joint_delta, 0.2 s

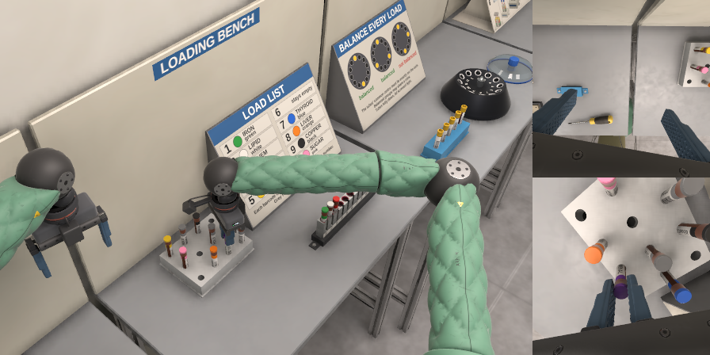R joints 107 50 -100 106 101 -89 -26, 758 -246 103, 0 0 -100, 99 -16 0, 17. L joints 122 35 -97 97 -63 98 -117, 733 100 328, 0 0 -100, 0 -100 0, 110. Torso joints 522. Camera 20 192 1142, 57 -43 -70, -60 -80 0

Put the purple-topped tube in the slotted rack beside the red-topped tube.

R527495503490523481495491 L500501500501500500500500
